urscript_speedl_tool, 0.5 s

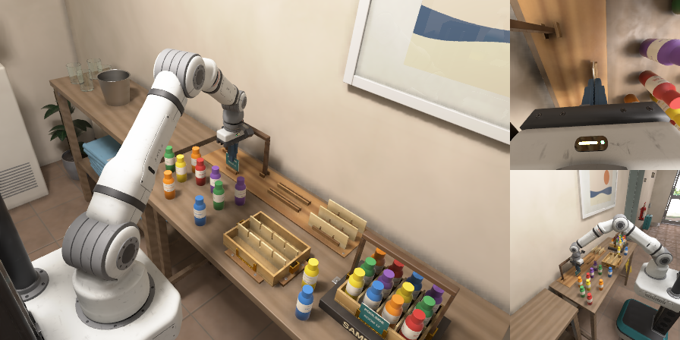R -39 730 1096, 0 100 1, -72 1 -70, 1. Base. Camera 793, 3 58 81, 100 -6 0

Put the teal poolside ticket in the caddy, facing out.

speedl(in_tool([0.068, 0.049, -0.165, 0.00, 0.00, 0.00]), a=5)
rq_move(254)
set_base([0.000, 0.000, 0.000])
